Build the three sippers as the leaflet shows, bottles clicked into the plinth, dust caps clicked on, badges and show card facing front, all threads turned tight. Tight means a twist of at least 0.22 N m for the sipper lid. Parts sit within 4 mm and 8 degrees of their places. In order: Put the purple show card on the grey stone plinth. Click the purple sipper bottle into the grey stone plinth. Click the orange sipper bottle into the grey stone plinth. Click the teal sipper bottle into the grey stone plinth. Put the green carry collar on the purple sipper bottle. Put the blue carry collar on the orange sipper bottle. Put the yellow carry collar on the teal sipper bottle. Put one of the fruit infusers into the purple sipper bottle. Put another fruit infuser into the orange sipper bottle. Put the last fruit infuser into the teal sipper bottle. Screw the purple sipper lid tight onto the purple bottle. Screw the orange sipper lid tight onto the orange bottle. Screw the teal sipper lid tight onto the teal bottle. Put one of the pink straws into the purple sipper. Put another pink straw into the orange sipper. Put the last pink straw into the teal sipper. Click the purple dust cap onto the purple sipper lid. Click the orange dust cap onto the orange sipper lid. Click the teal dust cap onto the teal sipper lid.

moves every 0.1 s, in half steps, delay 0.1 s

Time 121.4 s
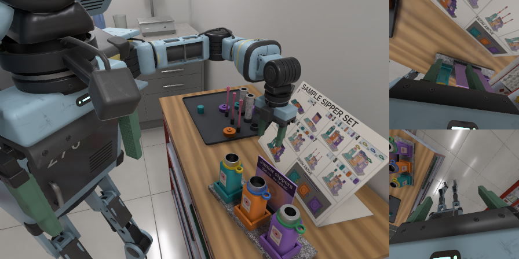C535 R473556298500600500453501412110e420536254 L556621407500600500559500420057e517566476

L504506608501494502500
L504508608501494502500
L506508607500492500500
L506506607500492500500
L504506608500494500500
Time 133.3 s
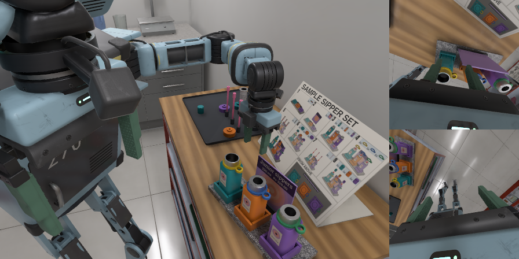C535 R473556298500600500453501412110e420537254 L543619397500600499550499413057e518568473

L513504613500498500500
L512504611
L512506611
L512506611502500499500
L512504611
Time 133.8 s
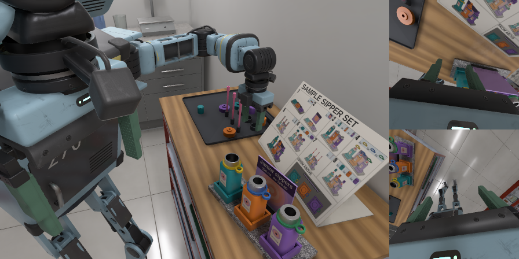C535 R473556298500600500453501412110e420537254 L547620430500600499551499414057e503568494

L510504612
L510504612
L513506613
L512506611
L512506611
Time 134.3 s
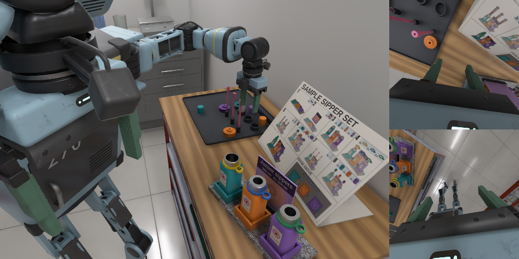C535 R473556298500600500453501412110e420537254 L549621457500600499551499414057e487567506

L512506611e458500524
L512510611e465508520
L512512611502498499500e471502513
L512514611e479498511
L509520610
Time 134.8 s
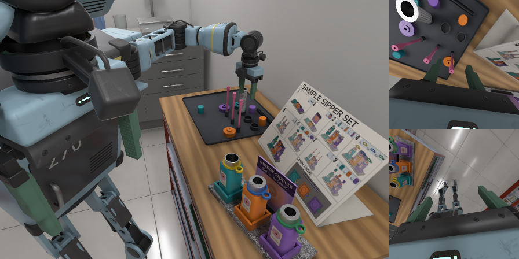C535 R473555298500600500453501412110e420537254 L552624487500600499551499414057e479567510

L512516606
L509516597
L508512581
L508508559
L505506540502500499500
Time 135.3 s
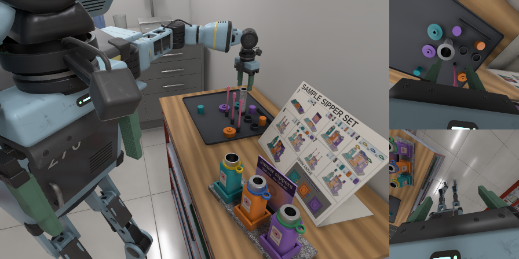C535 R473556298500600500453500412110e420537254 L555628513500600499551499414057e478567510

L503504523
L502502513
hold
hold
L500500500
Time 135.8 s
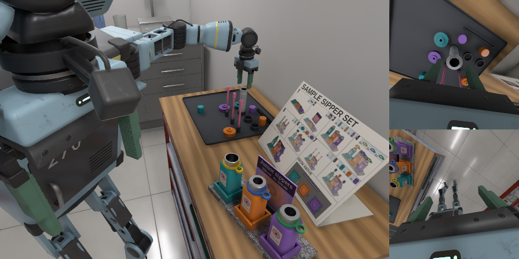C535 R473556298500600500453500412110e420536254 L555628517500600500551500414057e479567510

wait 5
L500508500
L499518498
L499520498
L501518497
L502512499
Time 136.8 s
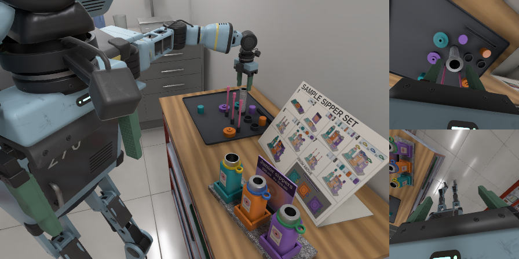C535 R473556298500600500453500412110e420536254 L555633516500600500551500414057e479567510

L500508500
hold
hold
L500500500500500500460
L500500500500500500460
